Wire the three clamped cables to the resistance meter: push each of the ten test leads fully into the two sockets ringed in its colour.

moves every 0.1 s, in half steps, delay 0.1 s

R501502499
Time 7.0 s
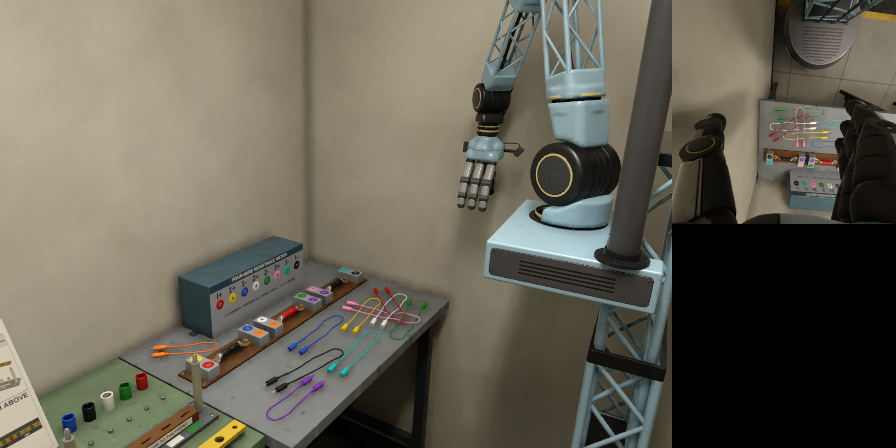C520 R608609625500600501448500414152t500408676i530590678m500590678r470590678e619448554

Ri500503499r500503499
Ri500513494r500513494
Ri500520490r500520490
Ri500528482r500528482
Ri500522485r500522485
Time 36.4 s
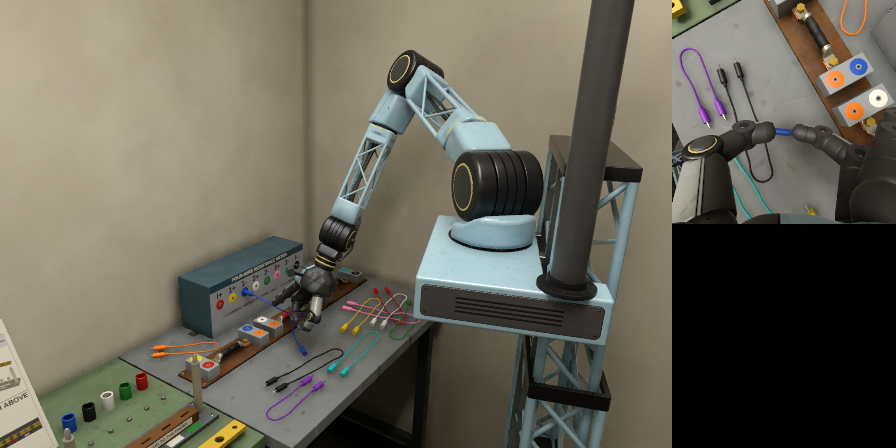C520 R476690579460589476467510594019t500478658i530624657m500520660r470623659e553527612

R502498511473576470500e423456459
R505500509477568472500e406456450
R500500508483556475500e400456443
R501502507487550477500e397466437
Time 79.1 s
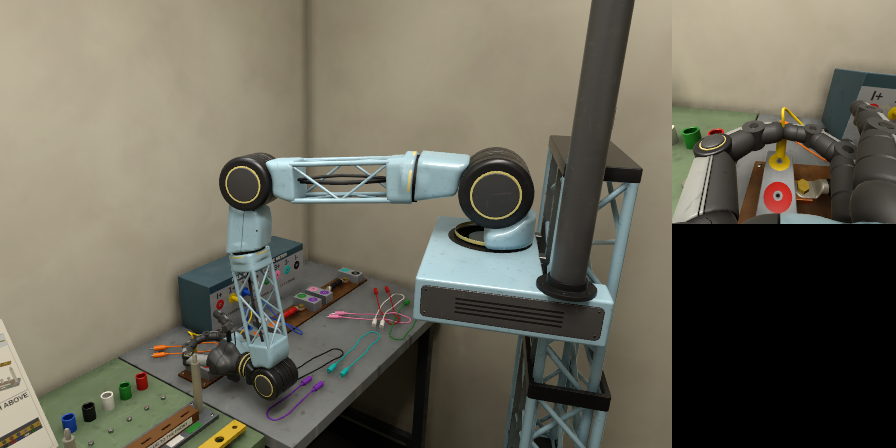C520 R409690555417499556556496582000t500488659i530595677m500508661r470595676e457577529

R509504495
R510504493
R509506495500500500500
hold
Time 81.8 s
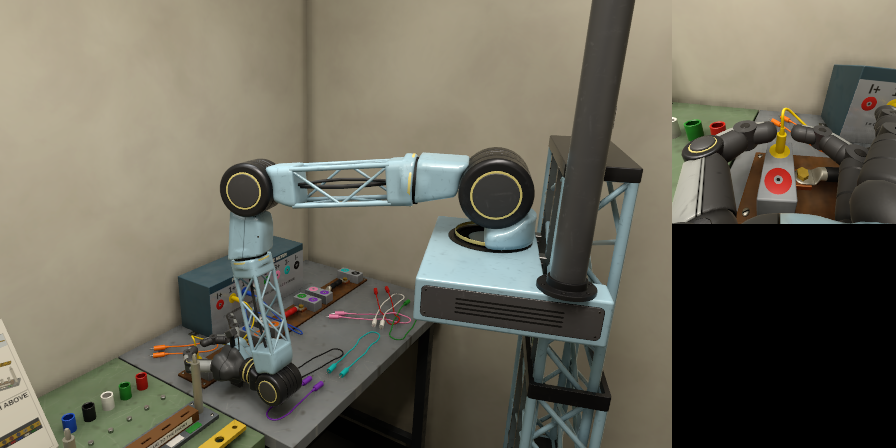C520 R411692554418499557557496582020t500478658i530620660m500520659r470625657e457580529

Rm500499501r500499500
Rt500501500r500499501
Rm500499500r500501499
hold
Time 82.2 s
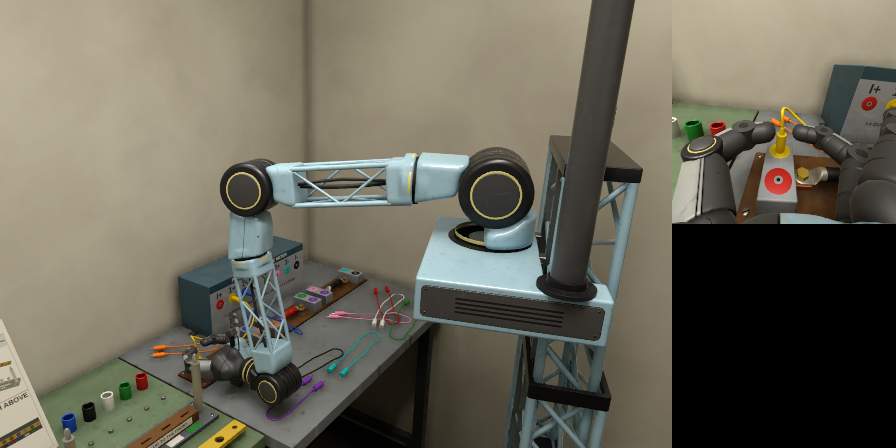C520 R411692554418499557557496582020t500478658i530625657m500521660r470623658e457580529

Rr500502498
R504500496
R526496482
R551488470499502499500e496494487
R576474483495504488500r500503497
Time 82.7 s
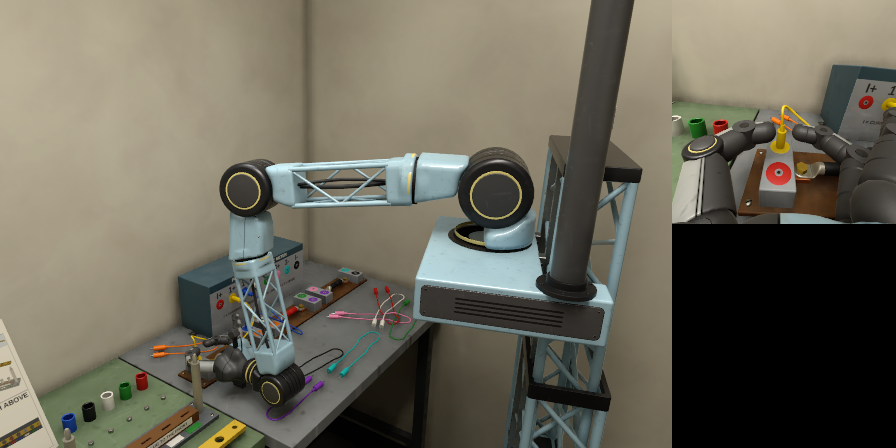C520 R414692551418499557557496582019t500478658i530625657m500520660r470623659e457580529

R588460504490504477500
R586454527486506470500
R579454537482506465500
R567458539479506462500
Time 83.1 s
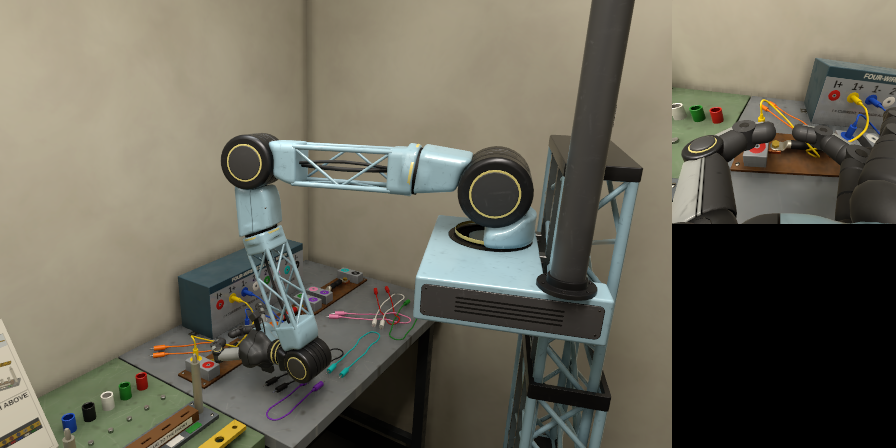C520 R430686552420514558558493581019t500478658i530625657m500520660r470622659e457566532

R562460541479506462500
R559464541478508463500
R559468541473508465500
R556472541469510466500
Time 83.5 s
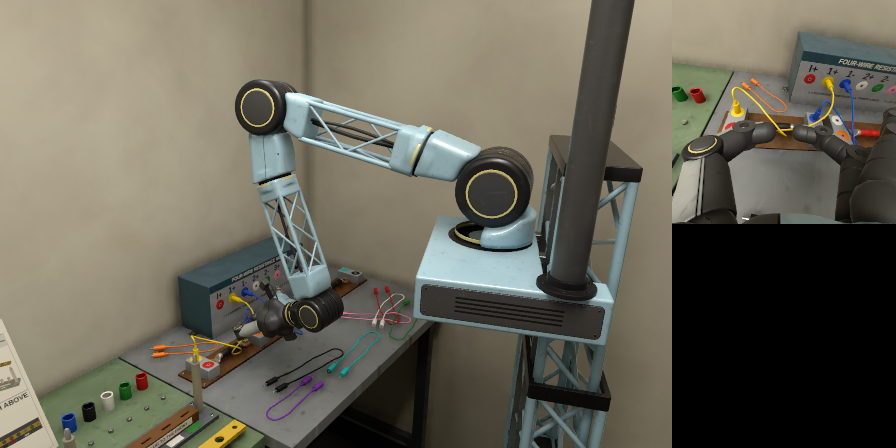C520 R444678560430543557559490580019t500478658i530625657m500520660r470622659e465539542

R559476544466514466500e577366541
R560480545463516466500e585372534
R562484544463518466500e587386534
R563488546463520466500e590402537
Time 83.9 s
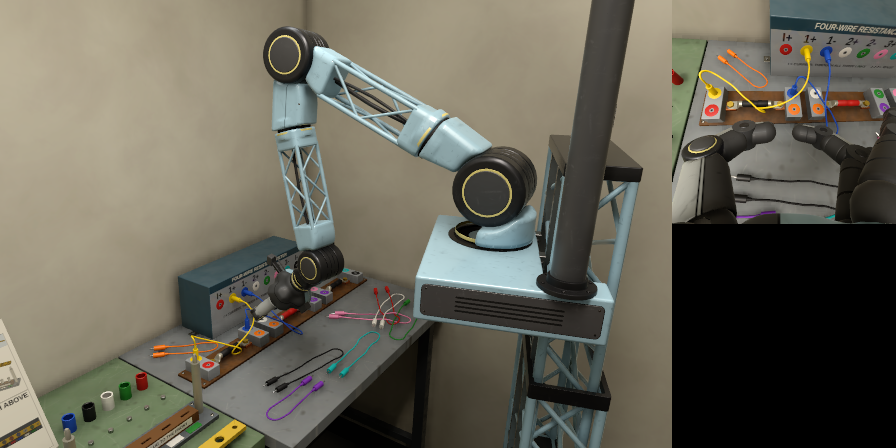C520 R458674570450572548565494576019t500478658i530625657m500520660r470622659e480513551

R563492548462522467500e585418534
R563494548462524467500e569434516
R563496548465526467500e541450495
R563496548466528469500e513468475
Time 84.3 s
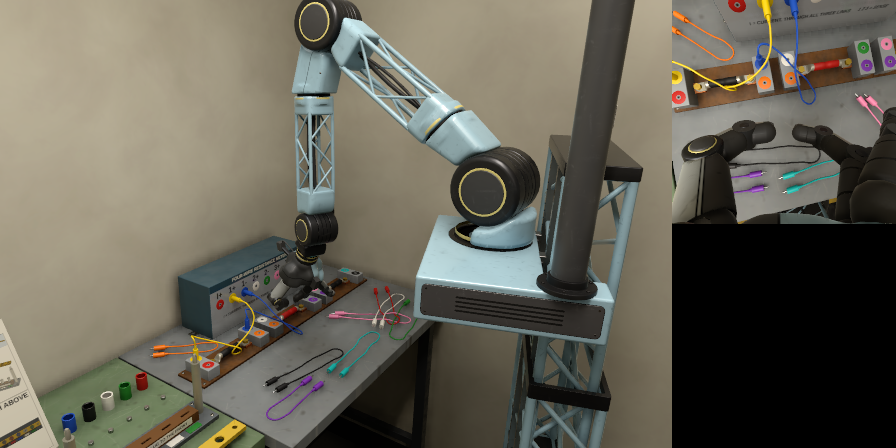C520 R472673579476591533576497565019t500478658i530625657m500520660r470622659e496496558

R563496548468530470500
R567498553469532469500
R571498557472536469500e446526452
R578498562475540469500e446542470
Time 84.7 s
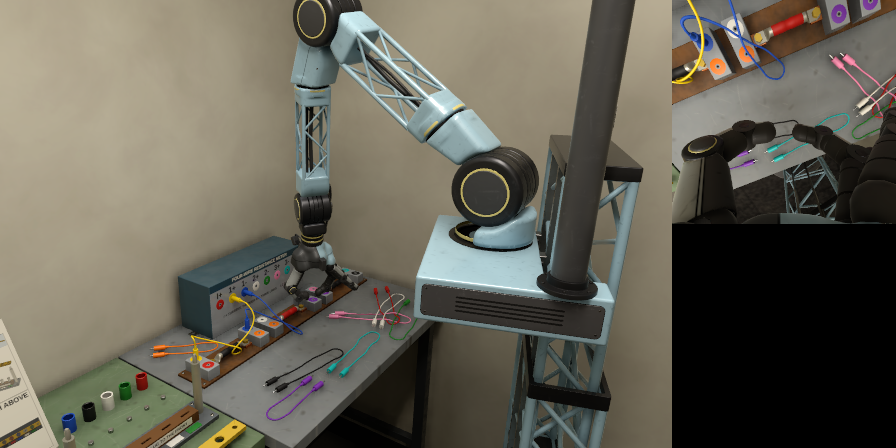C520 R486673589501599513587493548019t500478658i530625657m500520660r470622659e496492553

R590502567476542470500e453554499
R597510571483544478500e477556534
R598520570489544485500e500552562
R597532566494540497500e521546580
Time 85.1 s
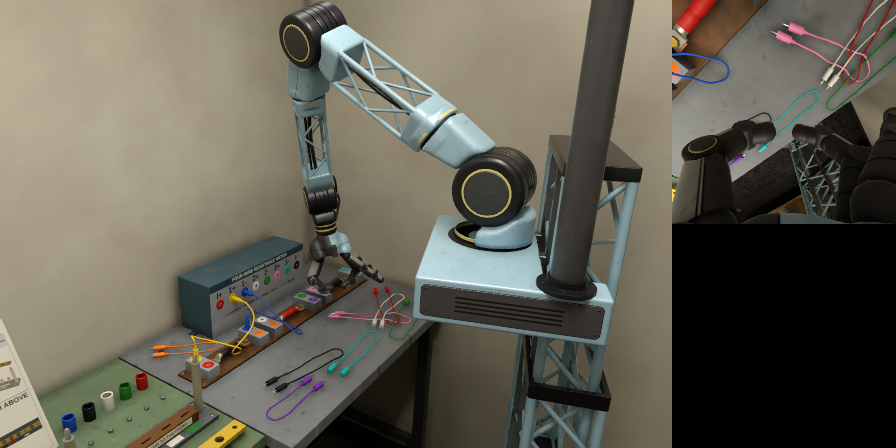C520 R503674600518598496595484525019t500478658i530625657m500520660r470622659e489502554

R592540560498536504500e545538594
R591550558501534507500e552544596
R592558560501534510500e544560590
R586562554499530511500e548564589
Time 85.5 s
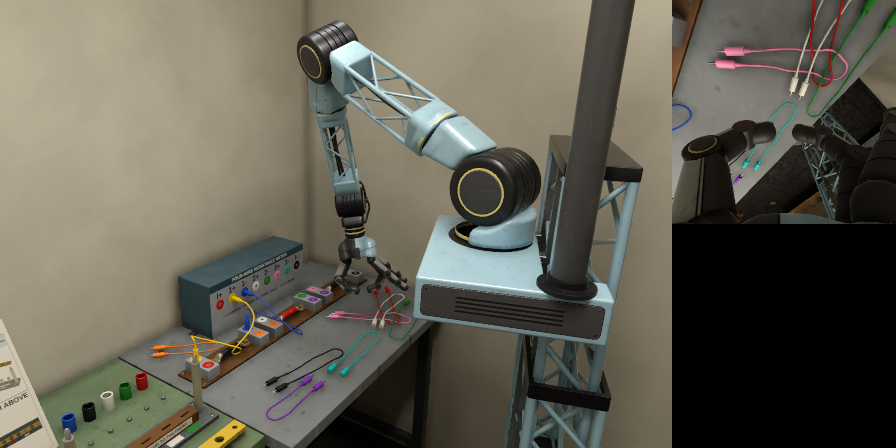C520 R525684615514598488599486495019t500478658i530625657m500520660r470622659e496511572

R575558548497524511500e566552591
R555552534498516510500e572538580
R529550517500508506500e554530557
R507534505501504501500e525522528
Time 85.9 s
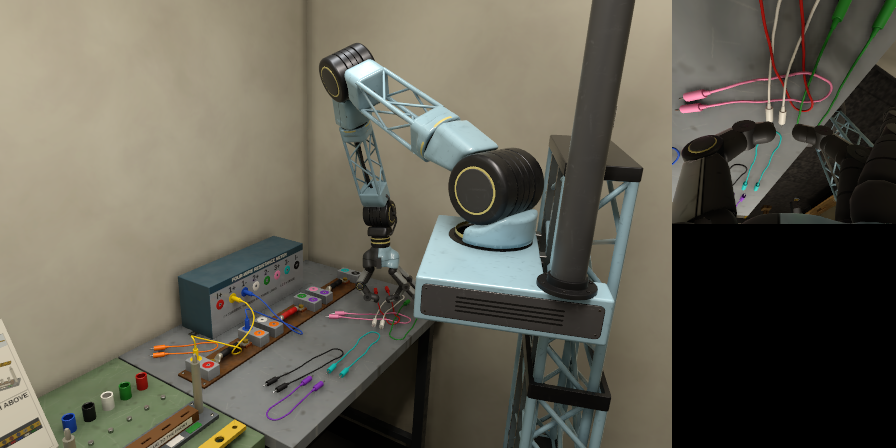C520 R539696624504599484598493480019t500478658i530625657m500520660r470622659e508523590

R499514499e509510510
R500500500e501500501
Re500498500
hold
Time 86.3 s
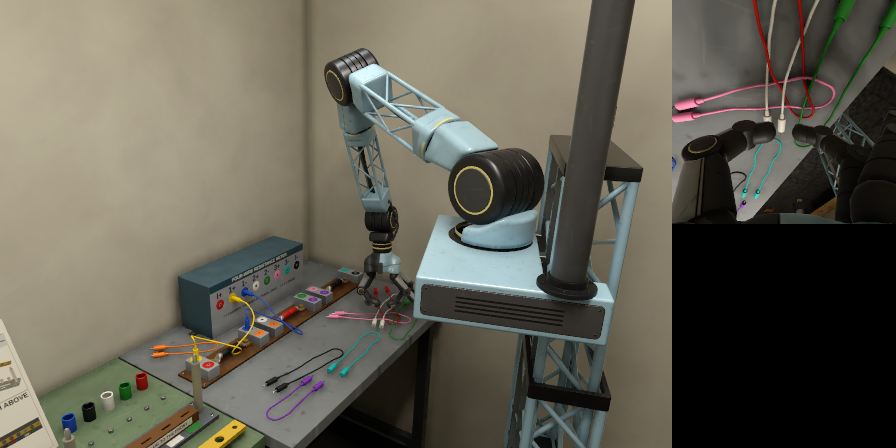C520 R539699624504599485597493479019t500478658i530625657m500520660r470622659e512526594

hold
hold
R497508479t500497500m500502500
R492516456
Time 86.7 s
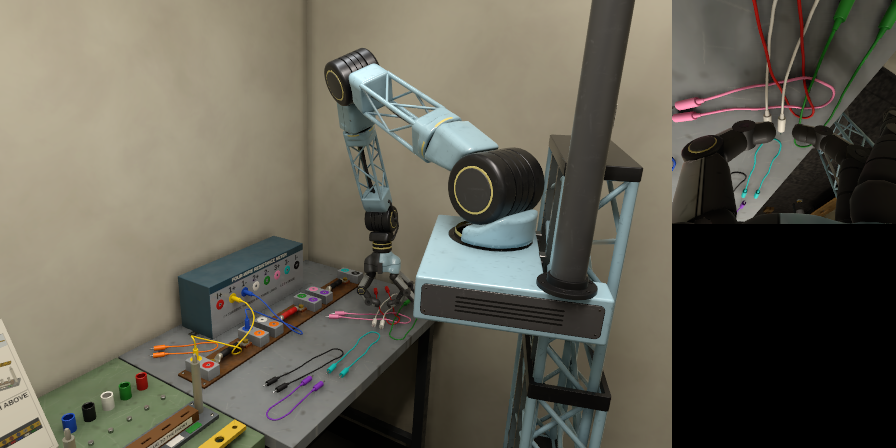C520 R539699624504599485597493479019t500478658i530625657m500520660r470622659e512526594

R490522444503498500500t500498500
R491522449
R491528451503500500500
R492532459
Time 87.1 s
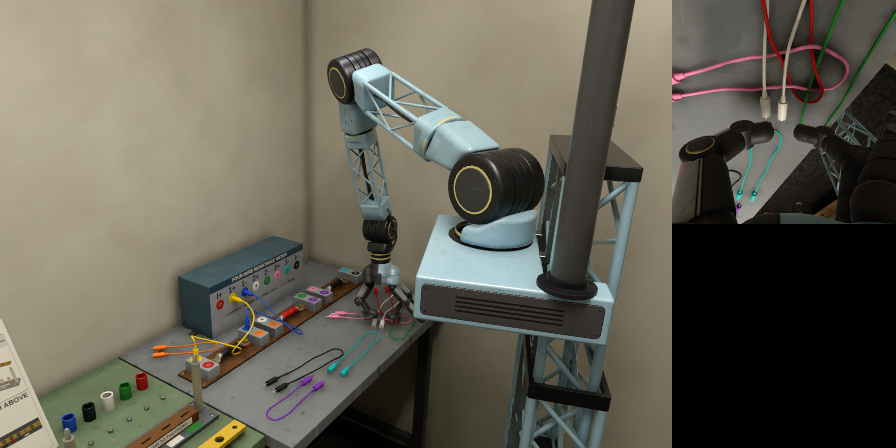C520 R537704613504599486598493479023t500475658i530625657m500522660r470622659e513525595

R496534474
R499532493
R504522513
R506508527
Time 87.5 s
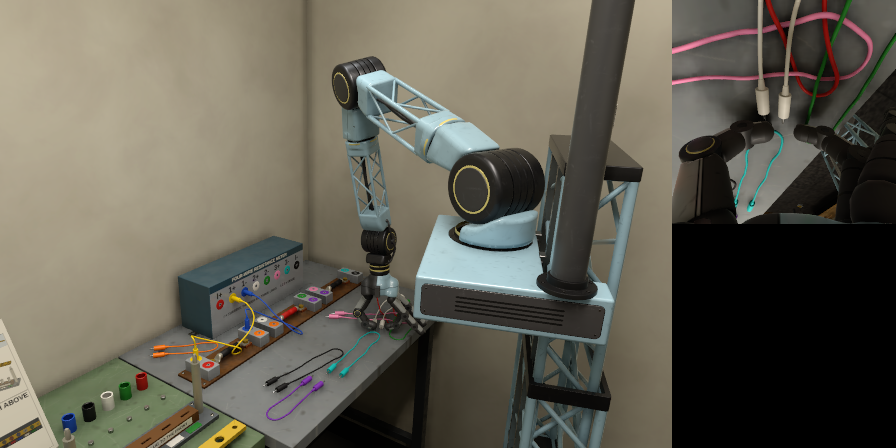C520 R536711609504599487598493479023t500476658i530625657m500522660r470622659e516530599

R507500534
R507500531
R508500530
R506500527
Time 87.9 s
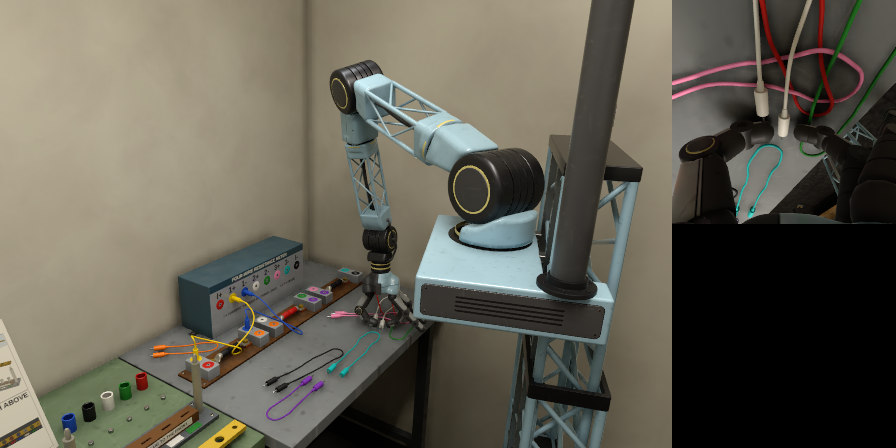C520 R538711615504599487598493479023t500476658i530625657m500522660r470622659e515532599

R504500526
R505500523
R503500519t500499500
R505500517
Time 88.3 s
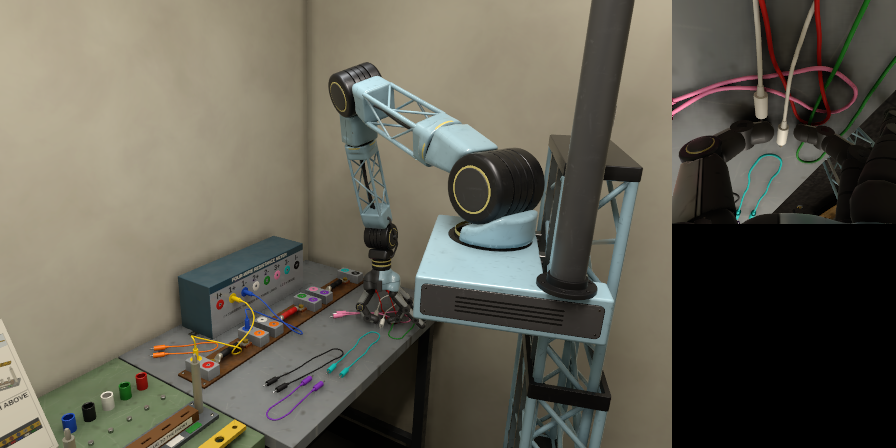C520 R539711620504599487598493479023t500476658i530625657m500522660r470622659e514534599

R502500514
R502500511
R501500507
hold
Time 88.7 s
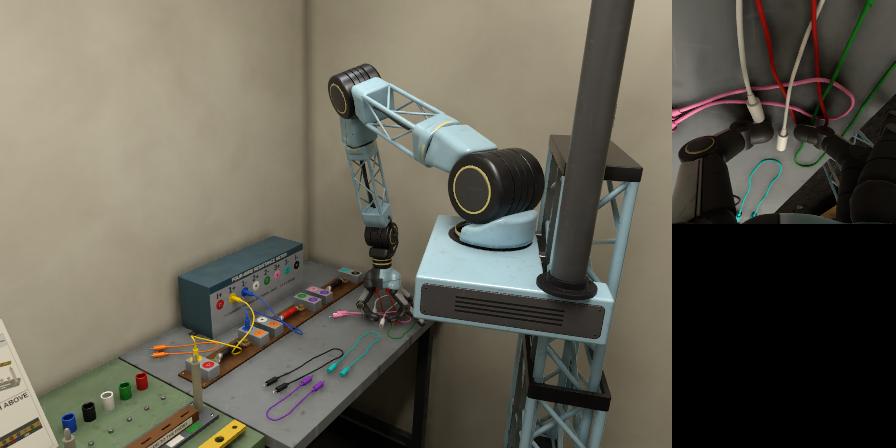C520 R540711624504599487598493479024t500475658i530625657m500522660r470622659e514535599

hold
Rt500502500m500498500r500502498
Rt500505500m500495500
hold
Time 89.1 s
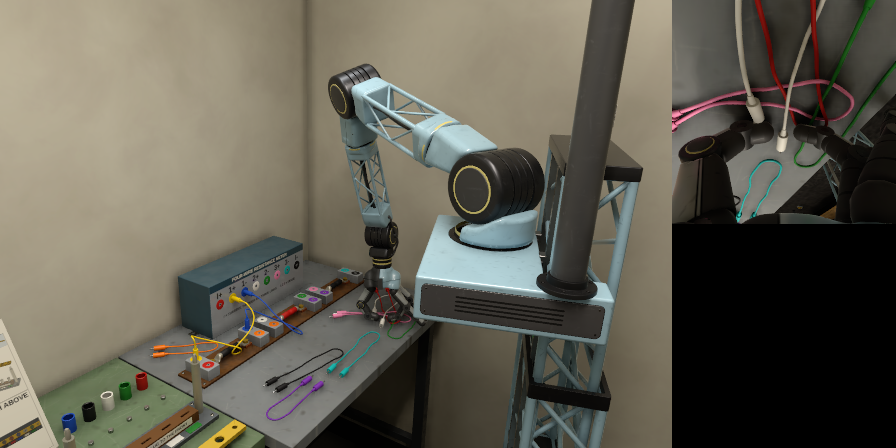C520 R540711624504599487598493479022t500476658i530625657m500521660r470622660e514535599

Rt500504500m500495500r500503497
Rt500503500m500495500
Rt500503500m500495500
Rt500503500m500495500
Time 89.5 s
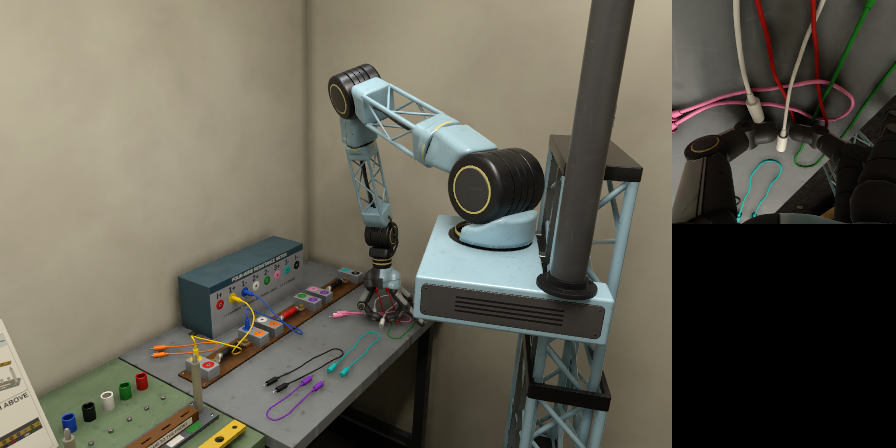C520 R540711624504599487598493479012t500480658i530625657m500515660r470621660e514535599

Rt500504500m500495500
Rt500504500m500495500
Rt500504500m500495500
Rt500499500m500499500
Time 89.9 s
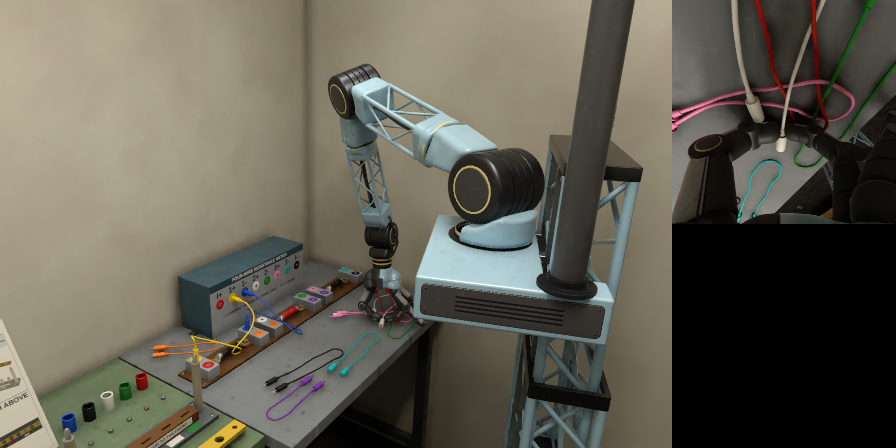C520 R540711624504599487598493479004t500484658i530625657m500511660r470621661e514535599

Rt500508495i500496503m500486491r500502498
Rt500516490i500493506m500475482r500499501
Rt500522485i500493506m500468474r500495504
R500498500i500492506m500470477r500493506
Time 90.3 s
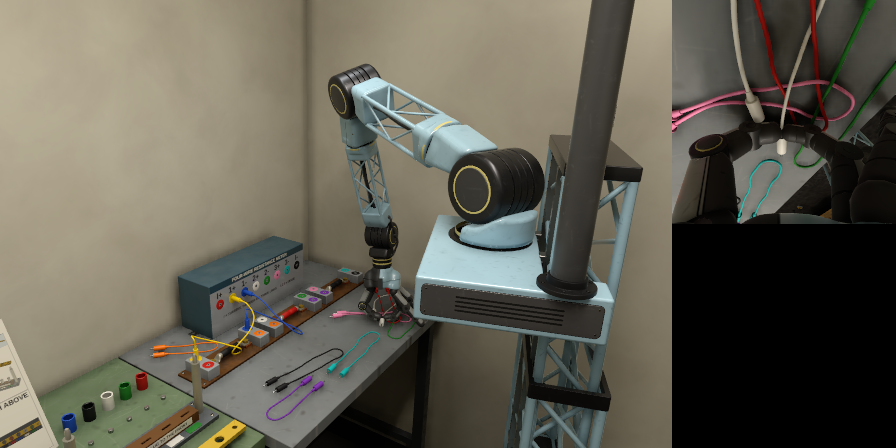C520 R540711624504599487598493479000t500485658i530621659m500507659r470620662e514535599

R500490500t500520487i500492506r500492506
R499478499i500492506r500493505
R499464499t500521486i500492505m500469475
R500458500i500492505r500499501
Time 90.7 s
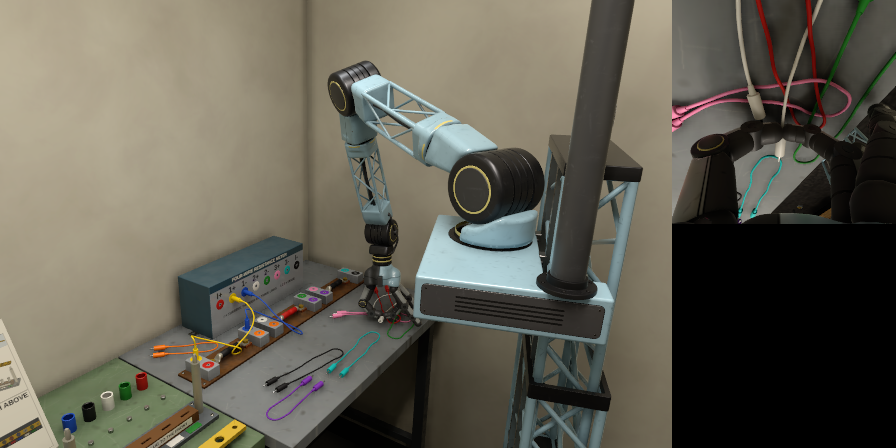C520 R539708624504599487598493479000t500487657i530611667m500507659r470608670e514533599

R501470501i500492505
Ri500492505m500468474r500501499
Ri500492504
hold
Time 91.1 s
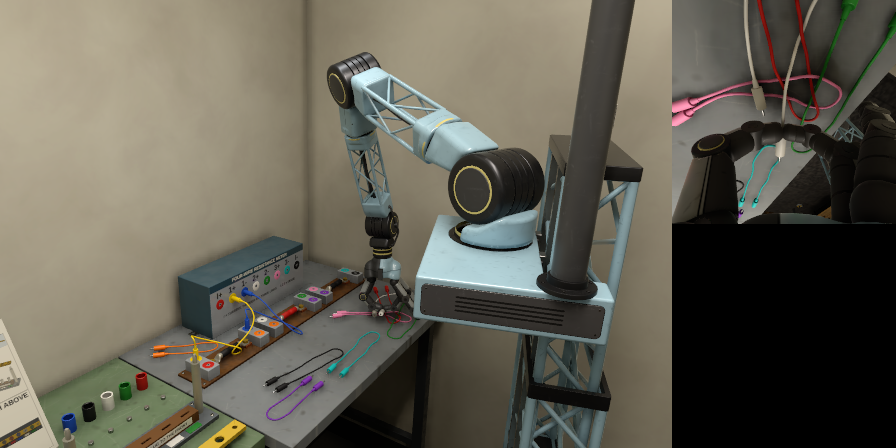C520 R539703624504599487598493479000t500487658i530602673m500507660r470607671e513528596

Rt500521485r500497502
Ri500497501r500496502
hold
hold
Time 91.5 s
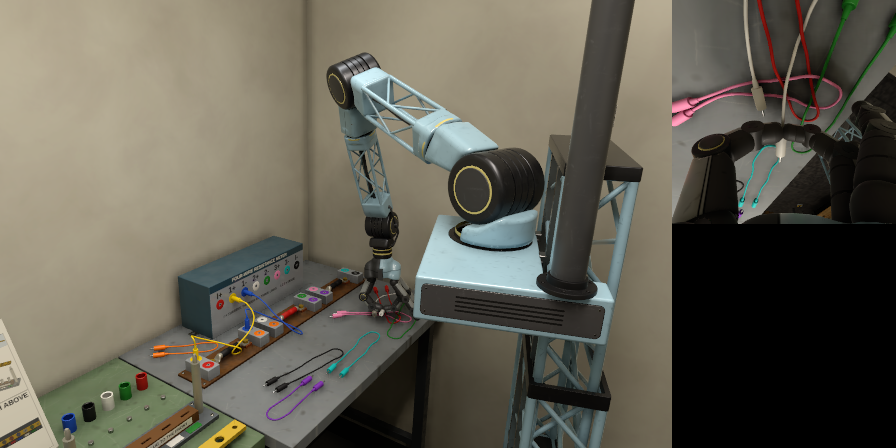C520 R539703624504599487598493479000t500488658i530596676m500507660r470604672e513528596

R499474514r500496502
R499444528
R497422538r500496502
R497414541
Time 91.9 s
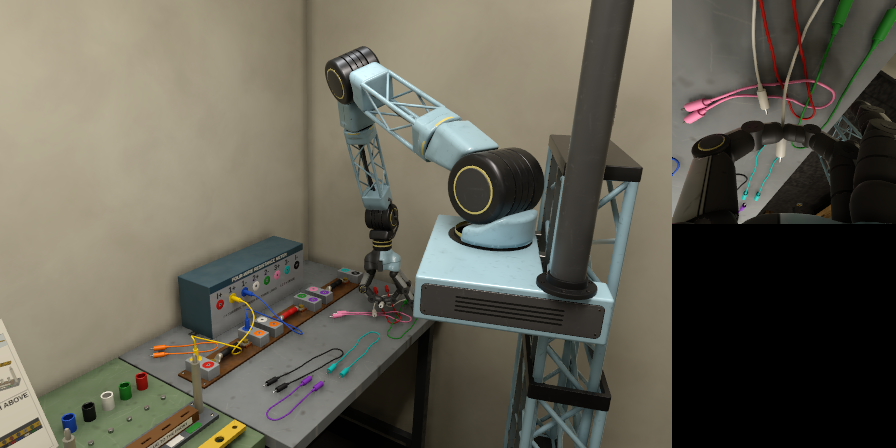C520 R539698627504599487598493479000t500488658i530595676m500507660r470601674e512525594

R498408542r500497501
R498404540
R497404535r500497501
R497404532
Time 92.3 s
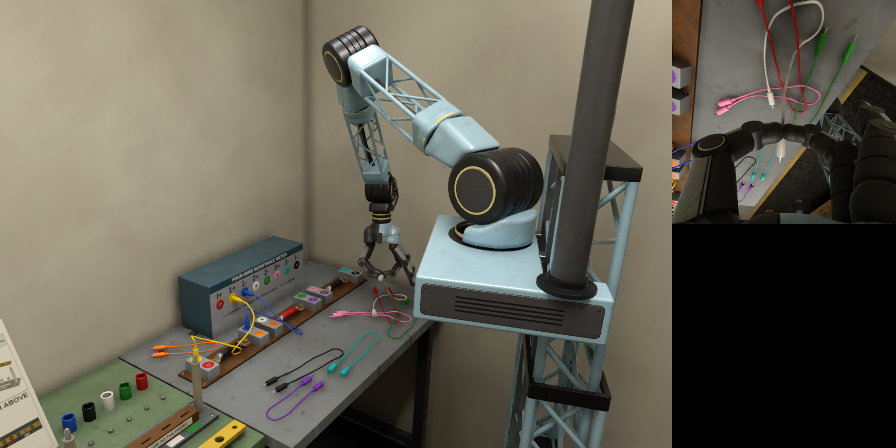C520 R539676636504599487598493479000t500488658i530595676m500507660r470597675e511513587

R498404531
R497404530
R497406530
R497412527
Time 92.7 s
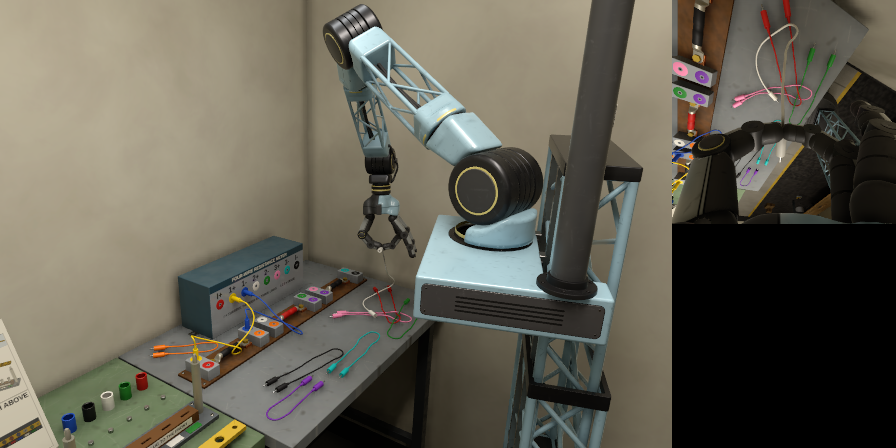C520 R538655642504599487598493479000t500488658i530595676m500507660r470596676e511502579

R499428523
R499448517
R498472510
hold
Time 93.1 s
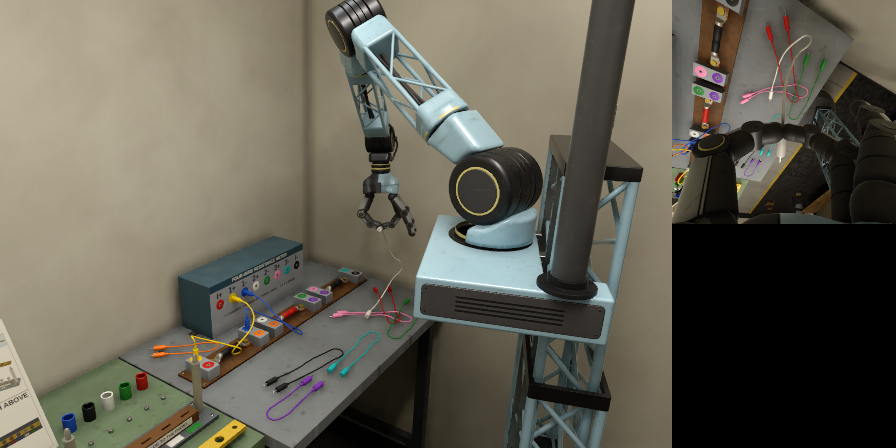C520 R538642646504599487598493479000t500488658i530595676m500507660r470596676e512495574

hold
hold
hold
hold
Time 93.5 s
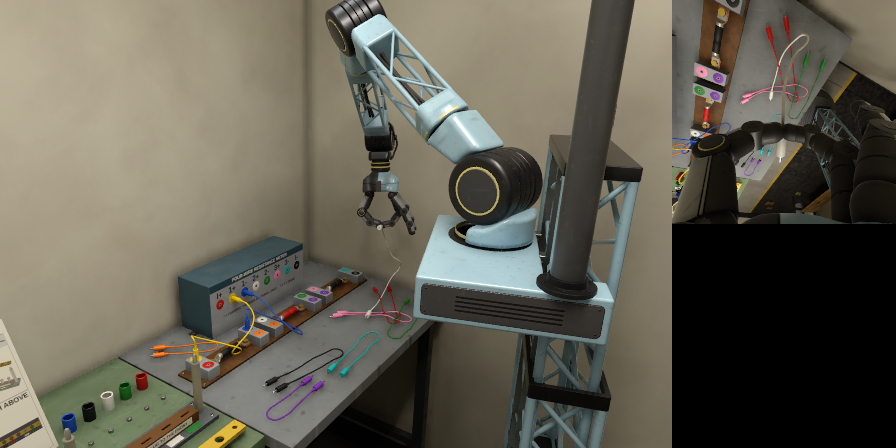C520 R538641647504599487598493479000t500488658i530595676m500507660r470596676e512495574

hold
hold
R500502497
hold
R500500500
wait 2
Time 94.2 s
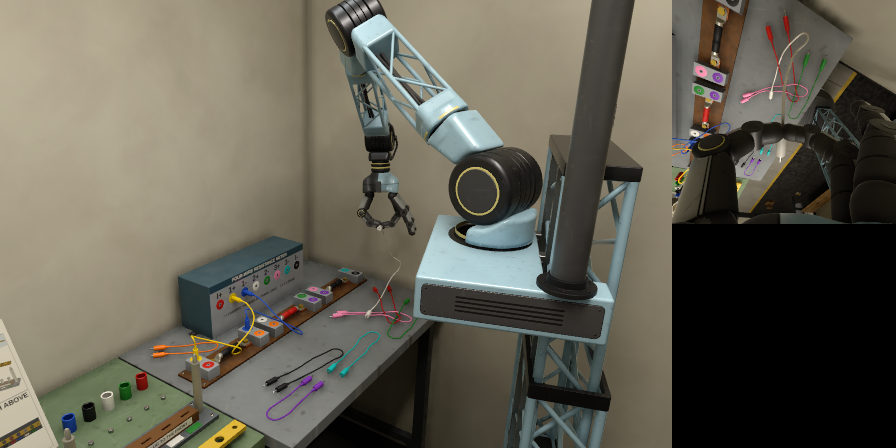C520 R538642646504599487598493479000t500488658i530595676m500507660r470596676e512495574

hold
R501474501
R501446504
R500424506
R500418506
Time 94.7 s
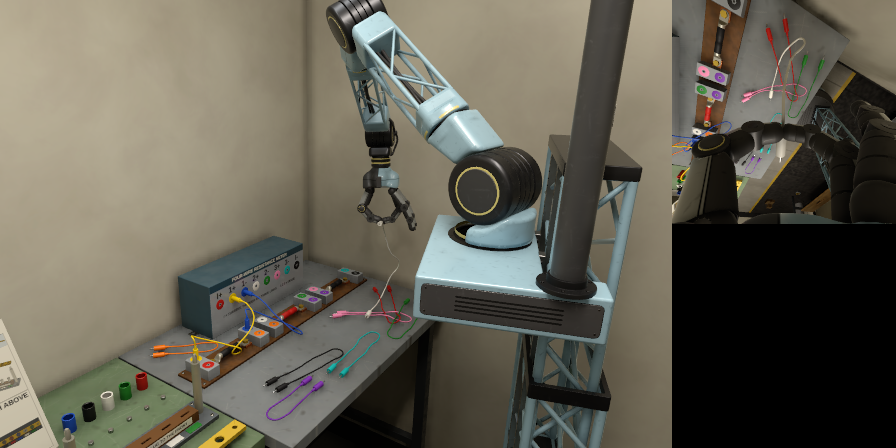C520 R538638647504599487598493479000t500488658i530595676m500507660r470596676e513492572

R502416509
R502416509
R502416509
R501418507
